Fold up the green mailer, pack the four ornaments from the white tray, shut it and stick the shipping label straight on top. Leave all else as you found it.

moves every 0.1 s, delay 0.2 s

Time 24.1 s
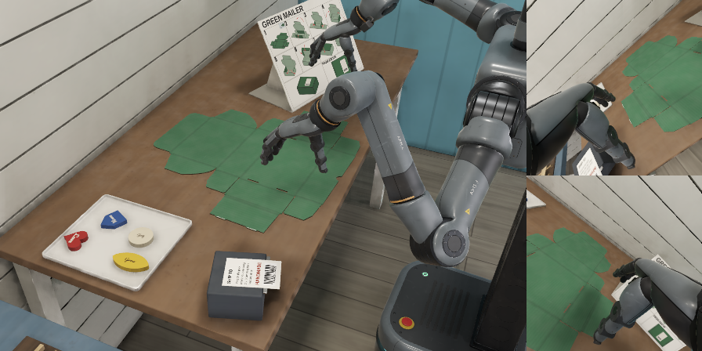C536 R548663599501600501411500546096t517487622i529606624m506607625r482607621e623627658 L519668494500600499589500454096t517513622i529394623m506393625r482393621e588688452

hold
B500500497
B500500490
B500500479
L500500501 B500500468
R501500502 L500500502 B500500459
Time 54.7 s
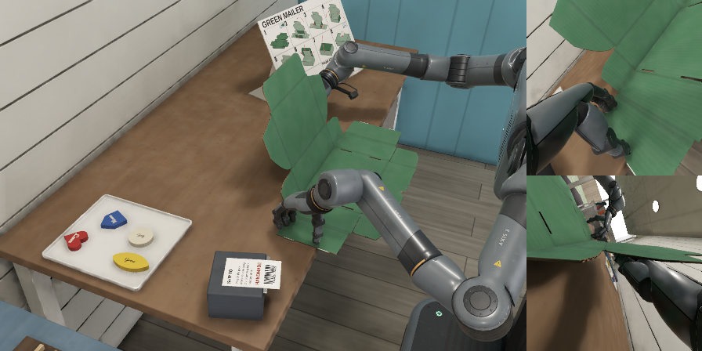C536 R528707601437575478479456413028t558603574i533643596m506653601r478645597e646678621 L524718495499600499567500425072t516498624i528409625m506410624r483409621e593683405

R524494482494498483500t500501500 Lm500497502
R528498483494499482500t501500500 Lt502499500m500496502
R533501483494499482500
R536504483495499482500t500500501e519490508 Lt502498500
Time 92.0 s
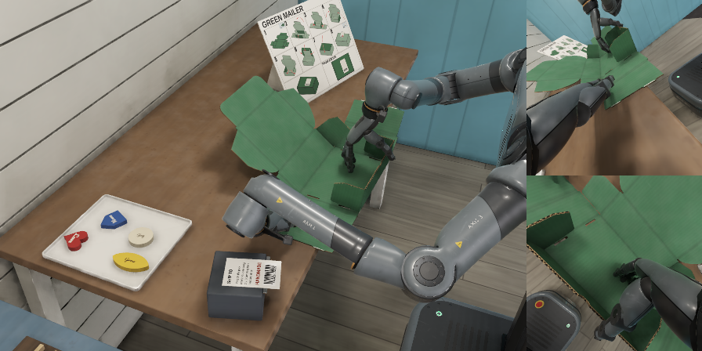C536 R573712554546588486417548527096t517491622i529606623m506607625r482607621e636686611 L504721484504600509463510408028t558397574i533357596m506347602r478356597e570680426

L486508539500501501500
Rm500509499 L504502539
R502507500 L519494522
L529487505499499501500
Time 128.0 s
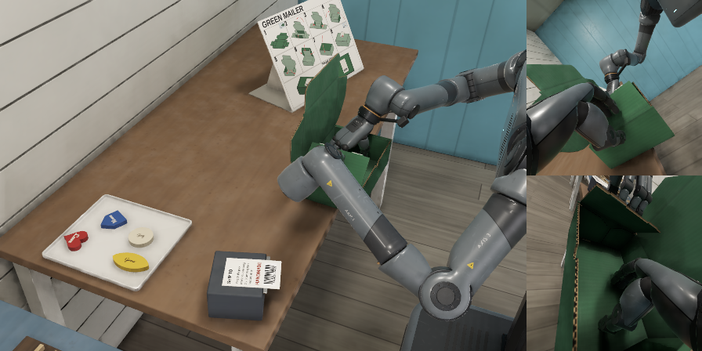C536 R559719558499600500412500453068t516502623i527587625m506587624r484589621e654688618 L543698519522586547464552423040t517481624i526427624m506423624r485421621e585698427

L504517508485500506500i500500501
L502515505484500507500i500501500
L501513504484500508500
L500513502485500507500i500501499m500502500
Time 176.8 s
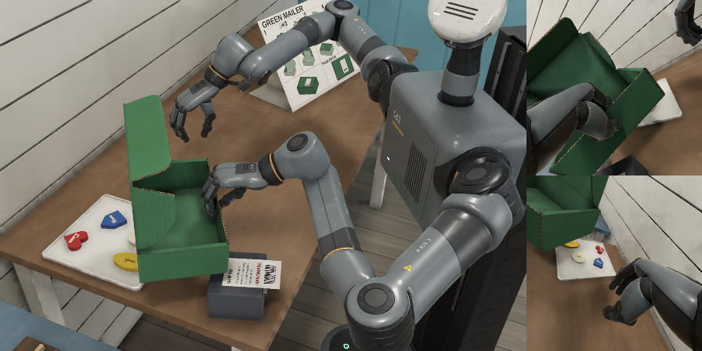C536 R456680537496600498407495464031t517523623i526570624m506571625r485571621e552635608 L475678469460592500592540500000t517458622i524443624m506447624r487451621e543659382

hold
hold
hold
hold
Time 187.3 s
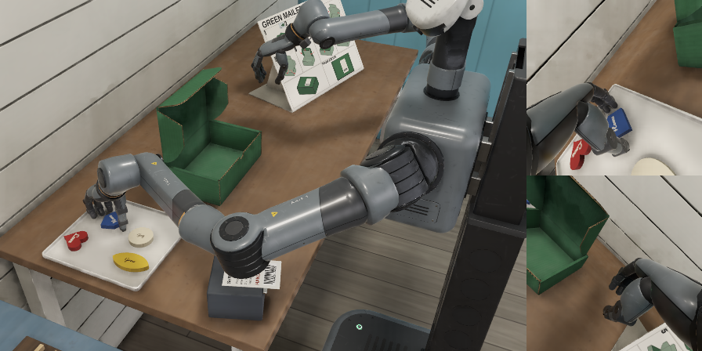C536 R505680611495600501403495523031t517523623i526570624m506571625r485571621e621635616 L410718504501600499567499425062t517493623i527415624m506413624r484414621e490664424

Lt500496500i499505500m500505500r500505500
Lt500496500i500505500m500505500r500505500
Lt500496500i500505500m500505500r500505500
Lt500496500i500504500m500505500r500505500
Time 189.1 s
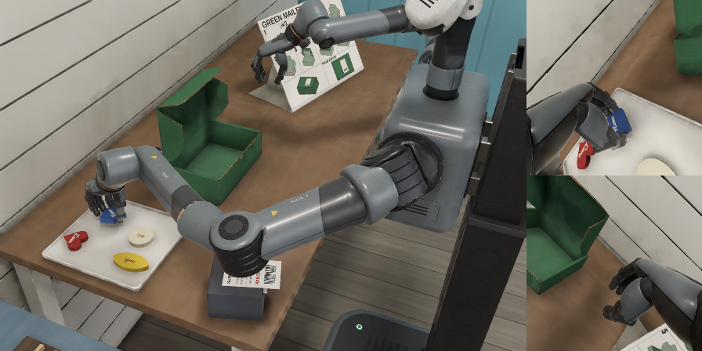C536 R505680611495600501403495523031t517523623i526570624m506571625r485571621e621635616 L411711504501600499567498426042t517482623i526425625m506423625r485431621e490662423

L551485500498495495500e509489477
L553487500498495495500
L552487500498495495500
L553487500497495494500
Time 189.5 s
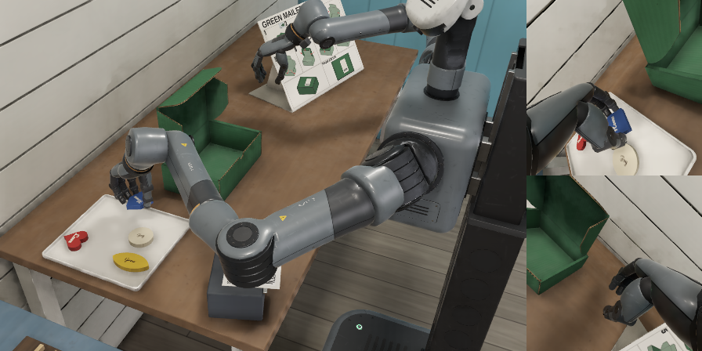C536 R505680611495600501403495523031t517523623i526570624m506571625r485571621e621635616 L430701504506600496572493431042t517482623i526425625m506424625r485431621e494657412

L552487502497495494500
L550488508497495495500
L547490517498494496500
L539493531498493498500e486505524
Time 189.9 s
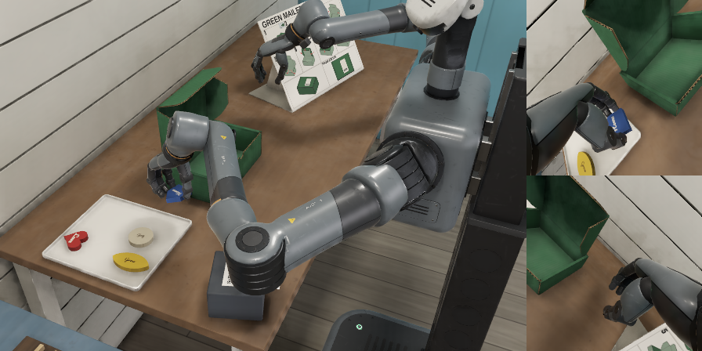C536 R505680611495600501403495523031t517523623i526570624m506571625r485571621e621635616 L454696504513599493576486437042t517482623i526425625m506424625r485431621e497654406

L530497543498492499500e479508541
L523500550499492500500
L519500552499493501500
L512499552500495502500
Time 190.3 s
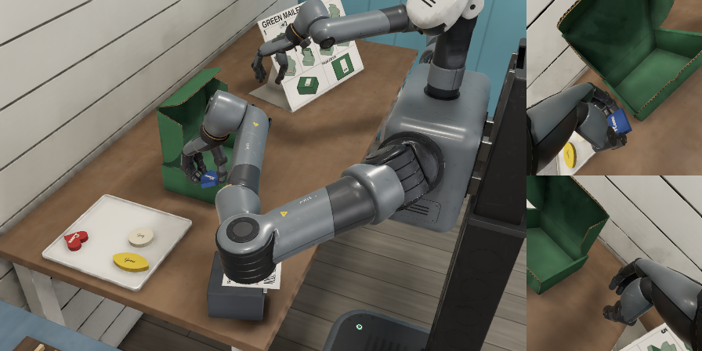C536 R505680611495600501403495523031t517523623i526570624m506571625r485571621e621635616 L471693516517598492582482446042t517482623i526425625m506424625r485431621e492655416

L506500553501496504500
L500500553502497505500
L497500553503497505500e499496549
L496500553503497505500
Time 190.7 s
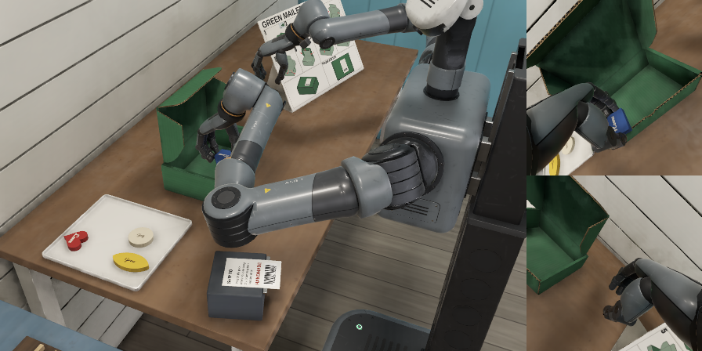C536 R505680611495600501403495523031t517523623i526570624m506571625r485571621e621635616 L476693539514599493587484454042t517482623i526425625m506424625r485431621e486659440

L495501553503498506500
L495504553503498506500
L496509549503498506500
L497526531
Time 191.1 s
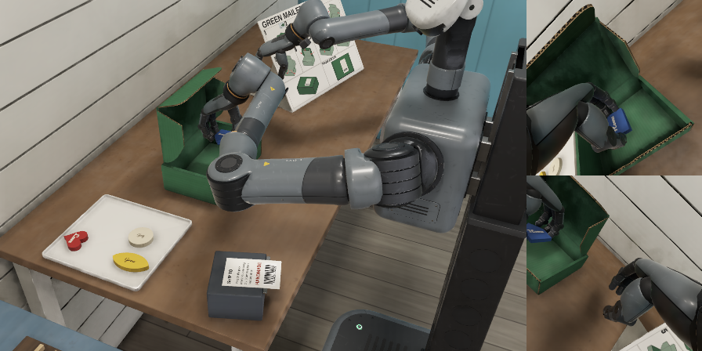C536 R505680611495600501403495523031t517523623i526570624m506571625r485571621e621635616 L474693562507600496590492457042t517482623i526425625m506424625r485431621e487657462

L498543512502499502500e507515508
L498545502
L498537499
L500528499
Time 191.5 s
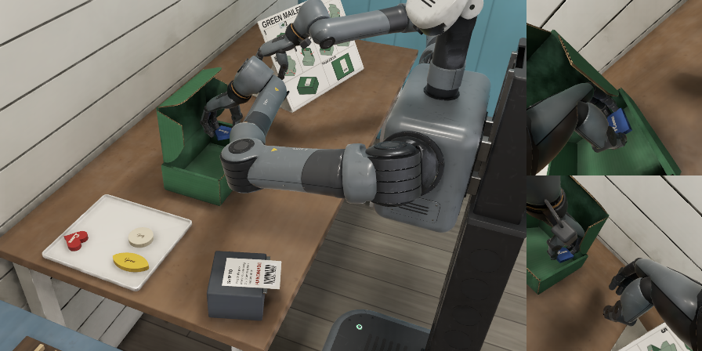C536 R505680611495600501403495523031t517523623i526570624m506571625r485571621e621635616 L473703577502600498591498459042t517482623i526425625m506424625r485431621e492660475

L500520499
L500511499
L499503499
hold
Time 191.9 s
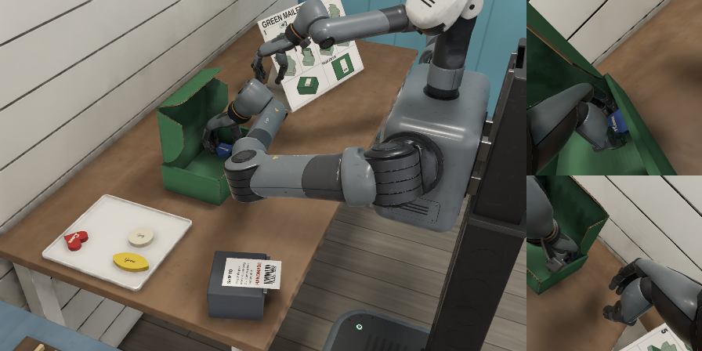C536 R505680611495600501403495523031t517523623i526570624m506571625r485571621e621635616 L473716577502600499591498459042t517482623i526425625m506424625r485431621e493665475

hold
Lt501490499i500507499m500504499
Lt500497500i500502500m500501500
Lt500501500i500499500m500499500
Lt500501500i500498500m500498500r500498500
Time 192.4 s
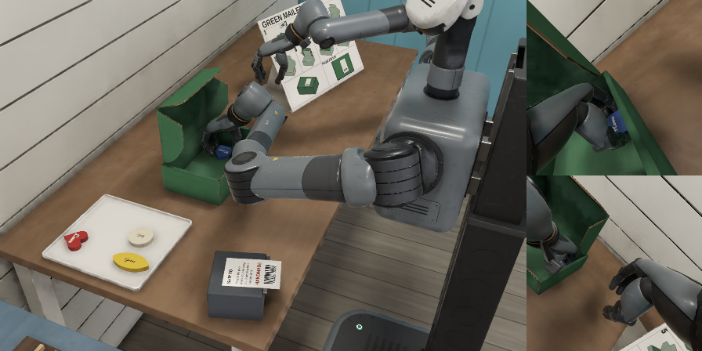C536 R505680611495600501403495523031t517523623i526570624m506571625r485571621e621635616 L473717577502600500591498459042t517483624i526425625m506424625r485431621e493666475

Lt500501500i500498500m500498500r500497500
Lt500502500i500498500m500497500r500496500
Lt500505500i501495500m500495500r499493500
Lt500504500m500497500r499490500
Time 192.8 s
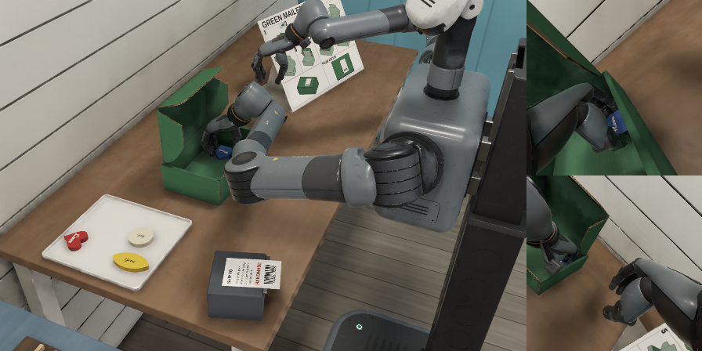C536 R505680611495600501403495523031t517523623i526570624m506571625r485571621e621635616 L473717577502600500591498459046t516485624i526423625m506421625r485429621e493666475

hold
hold
hold
hold
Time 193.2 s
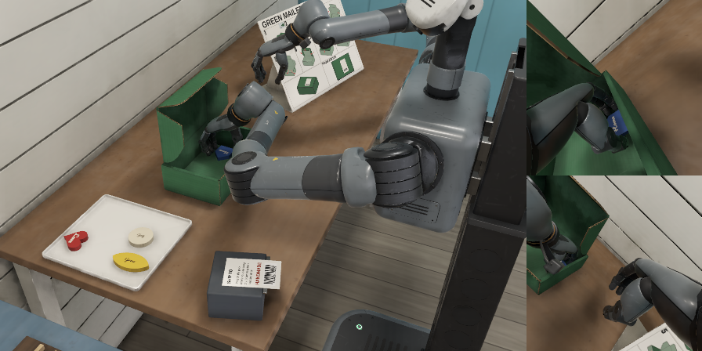C536 R505680611495600501403495523031t517523623i526570624m506571625r485571621e621635616 L473717577502600500591498459054t516489624i527418625m506418625r484419621e493666475

L500485500
L500468500
L500455500e494479501
L501452497e493477499
L502460484499501498500e491485487
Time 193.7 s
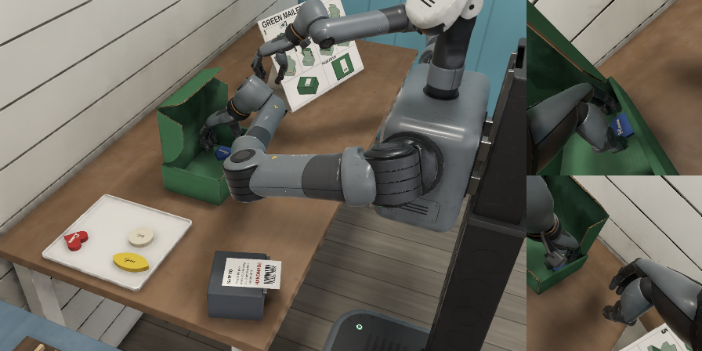C536 R505680611495600501403495523031t517523623i526570624m506571625r485571621e621635616 L473711577502600500591499459054t516489624i527418625m506418625r484418621e492663475

L502474468498501497500e488491474
L503487456498501496500
L504496449498501495500
L504500447497501494500
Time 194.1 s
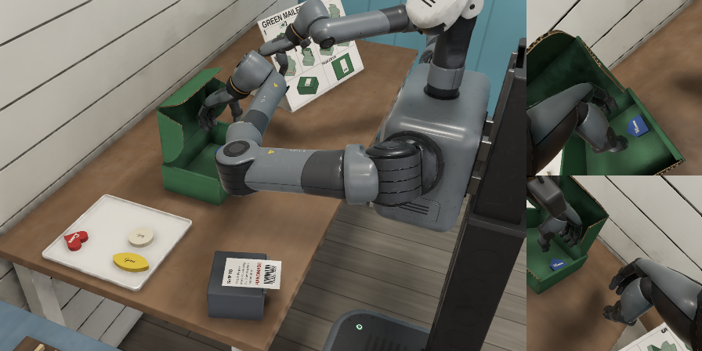C536 R505680611495600501403495523031t517523623i526570624m506571625r485571621e621635616 L474694570503600499591496458054t516489624i527418625m506418625r484418621e488656469

L504501448497501494500
L504501448497501494500
L502501447497501494500
L497500447497501495500e506496449
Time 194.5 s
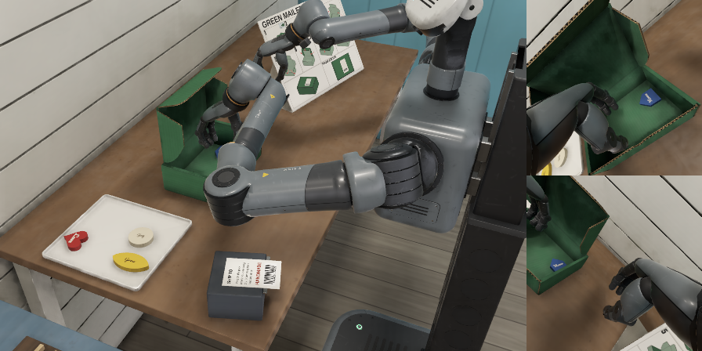C536 R505680611495600501403495523031t517523623i526570624m506571625r485571621e621635616 L475692547511599496590489457054t516489624i527418625m506418625r484418621e485659448

L491501448498502497500e510493448
L485501450499503498500e514492448
L480501451e517490450
L475500454500502500500
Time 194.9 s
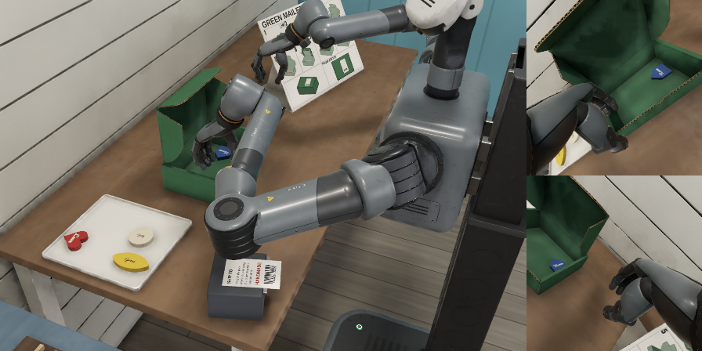C536 R505680611495600501403495523031t517523623i526570624m506571625r485571621e621635616 L475692525516598493588482456054t516489624i527418625m506418625r484418621e488658426

L470500457501503501500
L464501463501503503500
L458502469502503505500
L455503473502502505500
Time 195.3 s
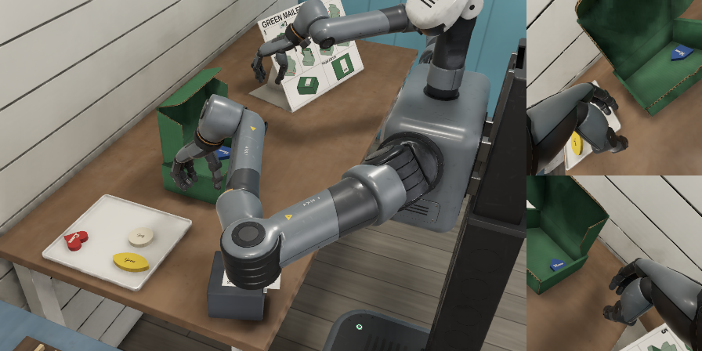C536 R505680611495600501403495523031t517523623i526570624m506571625r485571621e621635616 L464693504516598493586482452054t516489624i527418625m506418625r484418621e496653407

L454503474502502505500
L454503475503502506500
L456502476503502506500
L464501479502502505500
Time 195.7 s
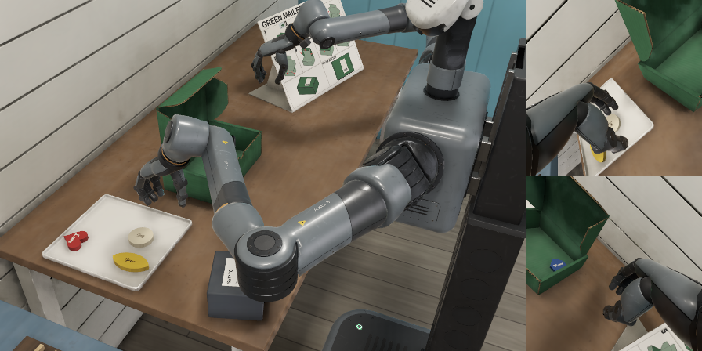C536 R505680611495600501403495523031t517523623i526570624m506571625r485571621e621635616 L445694492509599496585490448054t516489624i527418625m506418625r484418621e501650399

L472501484501501504500e501498499
L485501492e500498500
Le500499500
L500500500500500501500
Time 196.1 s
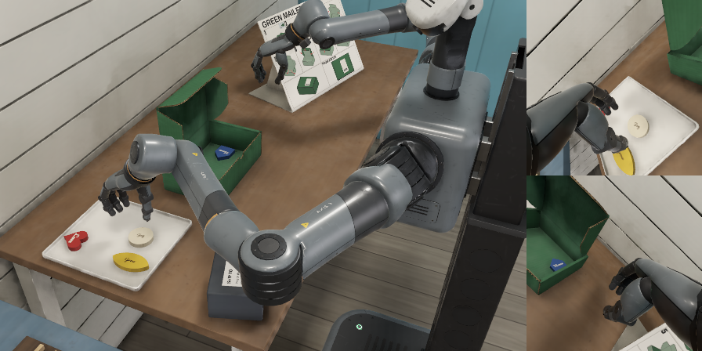C536 R505680611495600501403495523031t517523623i526570624m506571625r485571621e621635616 L428694483502600499584497445054t516489624i527418625m506418625r484418621e502650398

hold
hold
L501509503500507500500t500502500i500498500m500498500r500497500
L502517506500514500500t500508500i501493500m500492500r499492500
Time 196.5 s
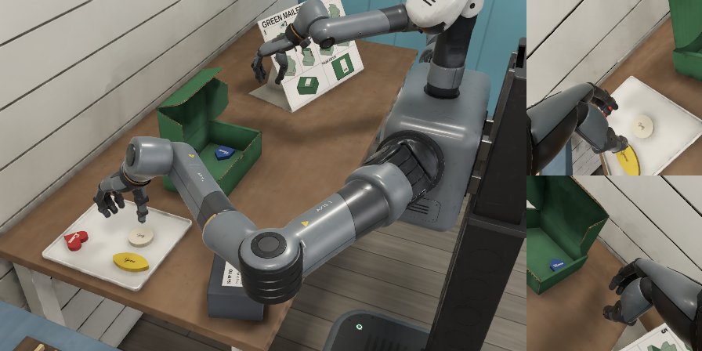C536 R505680611495600501403495523031t517523623i526570624m506571625r485571621e621634616 L427695483501600499584498445054t516489624i527418625m506418625r484418621e502650398

L502521507500516500500t501509500i501491500m500491500r499491500
L502521507500516500500
L503521507500517500500
L503522507500516500500
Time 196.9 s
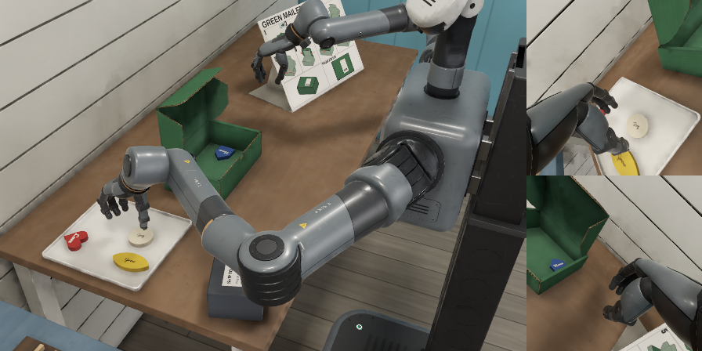C536 R505680611495600501403495523031t517523623i526570624m506571625r485571621e621634616 L427701485501600499573498432066t516495624i527412625m506412625r484412621e502652399

L502522505500512500500t500501500r500499500
L501522503500508500500
L500521501501504500500
L500518500
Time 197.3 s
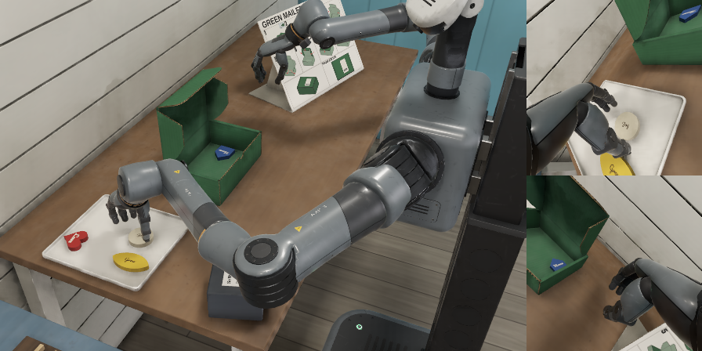C536 R505680611495600501403495523031t517523623i526570624m506571625r485571621e621634616 L429710488501600498556498417073t517498624i528409625m506409625r483409621e501656401

L500511500
hold
Lm500499500
hold
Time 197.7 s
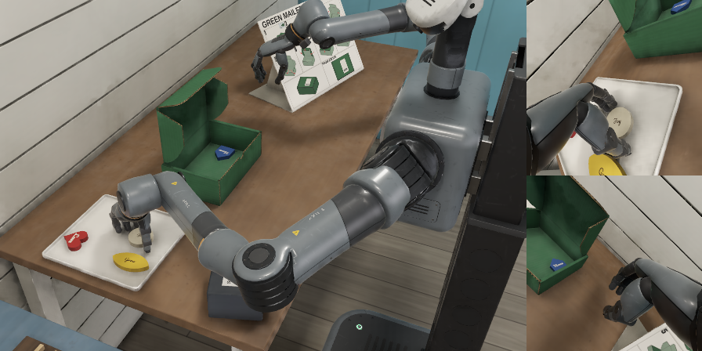C536 R505680611495600501403495523031t517523623i526570624m506571625r485571621e621634616 L428717488501600499553499415073t517499624i528409625m506409625r483408621e501660403

Lt500498500i500501500m500503500r500502500
Lt500496500i500503500m500505500r500505500
Lt500496500
Lt500496500i500503500m500505500r500505500
Lt500496500i500503500m500505500r500505500
Lt500496500i500503500m500505500r500505500
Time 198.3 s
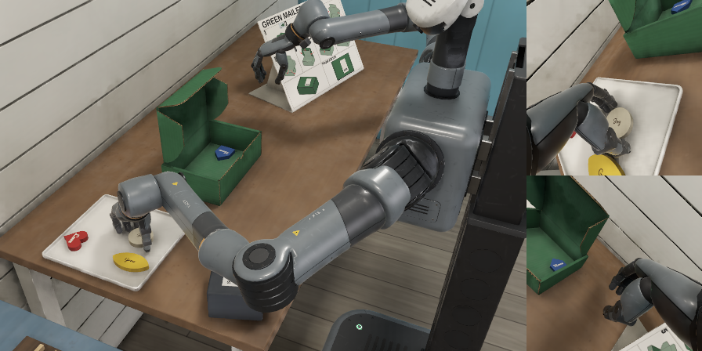C536 R505680611495600501403495523031t517523623i526570624m506571625r485571621e621634616 L428718488501600499553499415067t517496624i527411625m506412624r484412621e501660402

Lt500496500i500503500m500505500r500505500
Lt500496500i500504500m500505500r500505500
Lt500496500m500505500r500505500
Lt500496500i500504500m500505500r500505500
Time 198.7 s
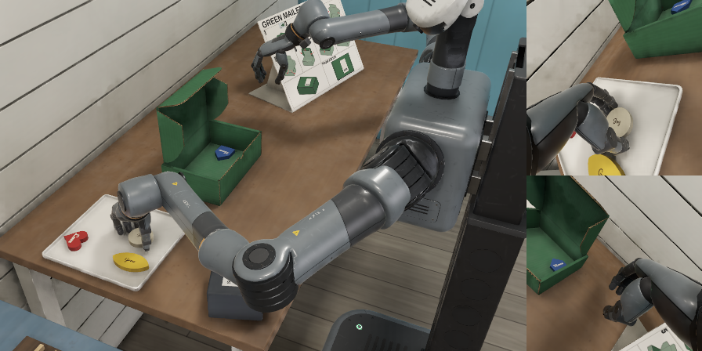C536 R505680611495600501403495523031t517523623i526570624m506571625r485571621e621635616 L428718488501600499553499415059t517491624i527414625m506417624r484418621e501660402

Lt500501500i500504500m500500501r500505500
Li500504500m500499500r500505500
Lt500499500i500500499m500501500r500501500
Lt500492500i500501500m500502500
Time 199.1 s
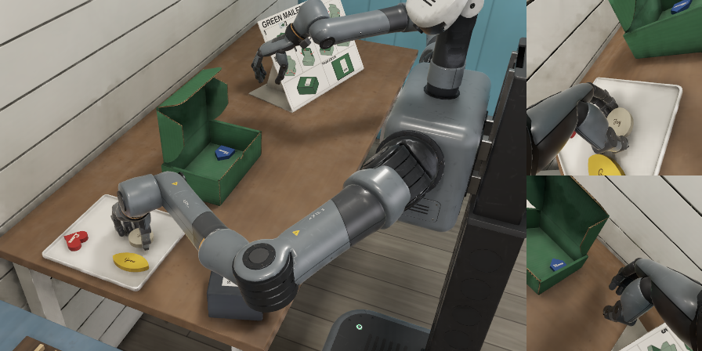C536 R505680611495600501403495523031t517523623i526570624m506571625r485571621e621634616 L428718488501600499553499415054t517489624i527418625m506421625r485424621e501660402

Lt500487499i500504499m500504499
Lt501485499i500506500m500505499
Lt501487499i499507500
Lt501487498i499508499m500507499r500501500
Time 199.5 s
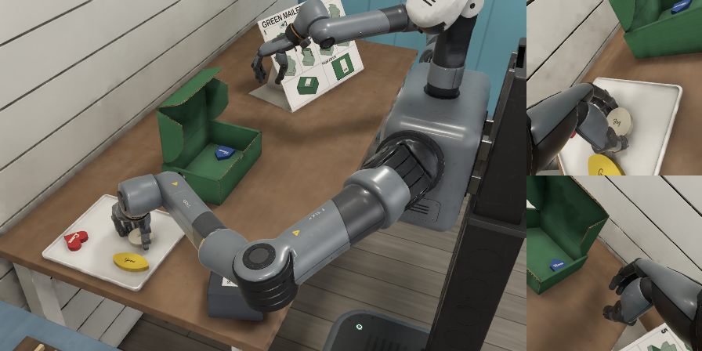C536 R505680611495600501403495523031t517523623i526570624m506571625r485571621e621634616 L429718488501600499553499415052t517488624i527418625m506420625r485425621e501660402

Li499509499
hold
hold
L501483500499501500500
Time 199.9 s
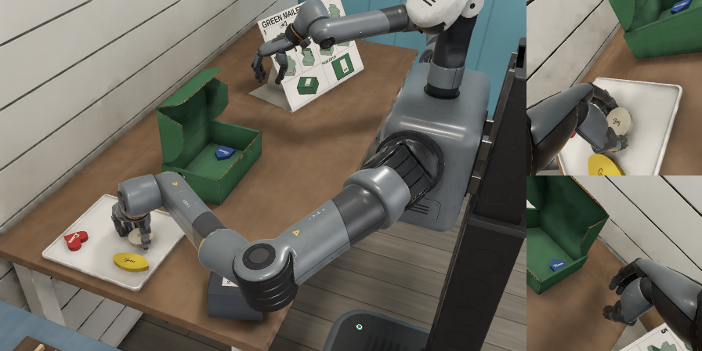C536 R505680611495600501403495523031t517523623i526570624m506571625r485571621e621634616 L428718488501600499553499415051t517487623i527419625m506421624r485426621e501660402

L505467502
L518463508500505498500
L534470514499509495500
L542475518498511494500e499487498
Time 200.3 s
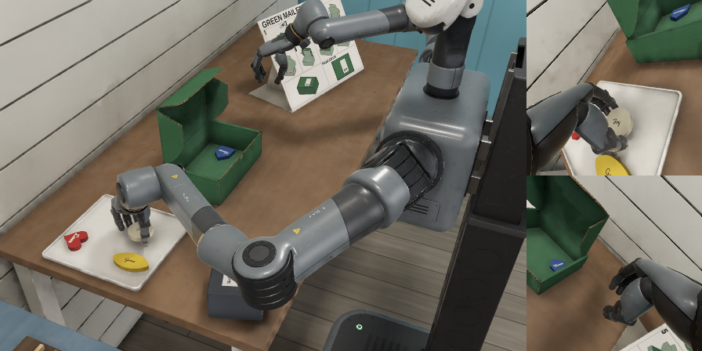C536 R505680611495600501403495523031t517523623i526570624m506571625r485571621e621634616 L429711488501600498552498415051t517488623i527419625m506421625r485426621e501657402

L545479520498511493500e498489500
L547482520498512493500e498492501
L547483522499512493500e495495506
L544485528499513494500t502486499i499507500e491501512
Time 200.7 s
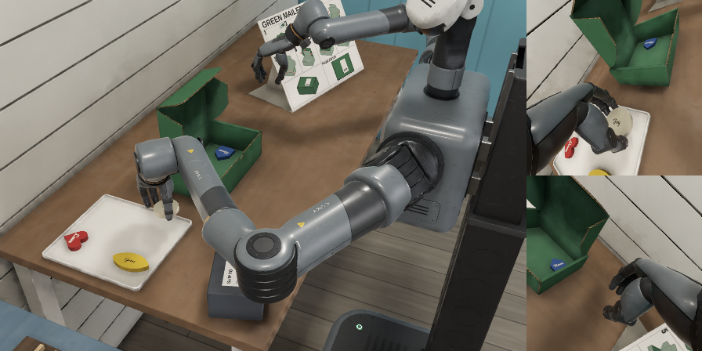C536 R505680611495600501403495523031t517523623i526570624m506571625r485571621e621635616 L446700495508600495539493408051t517488623i527419625m506421625r485426621e501652400

L540489535500513495500e486507521
L532494542501513496500e483509527
L526498547502514498500
L521499549502513500500
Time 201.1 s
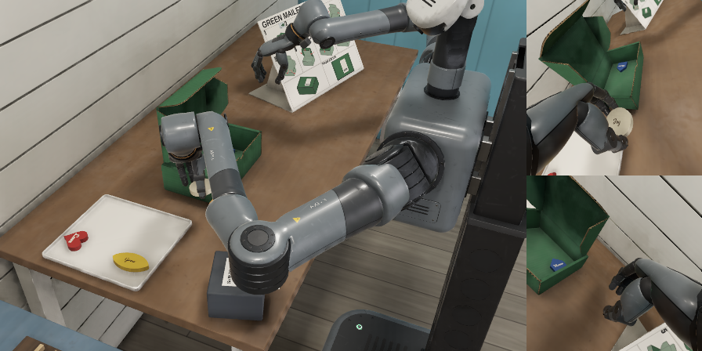C536 R505680611495600501403495523031t517523623i526570624m506571625r485571621e621635616 L466693507515599492520489403051t517487623i527419625m506421625r485426621e497652405

L518499551503512501500
L514499552504511504500
L510500553505510507500
L506503553505509509500
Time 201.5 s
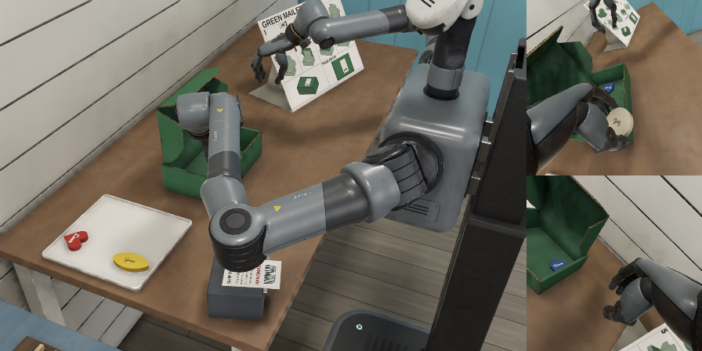C536 R505680611495600501403495523031t517523623i526570624m506571625r485571621e621635616 L476693528514599491500491400051t517487623i527419625m506421625r485426621e489657423

L503509548505508509500
L502527531504505506500
L500543513503502503500e504517507
L499545502
